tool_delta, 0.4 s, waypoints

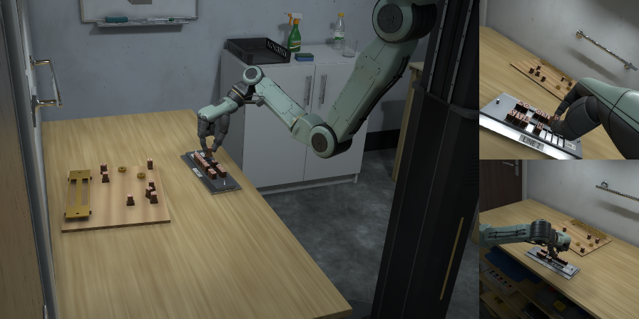R -67 694 1529, -13 97 -18, -92 -19 -35, 2, tips 19 41 149, 21 70 150, 8 53 77, -13 50 69. Base. Camera 774, 2 43 90, 100 -4 0

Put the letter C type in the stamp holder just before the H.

R497485521500502501498t501507498i501493497m500501498r500502499
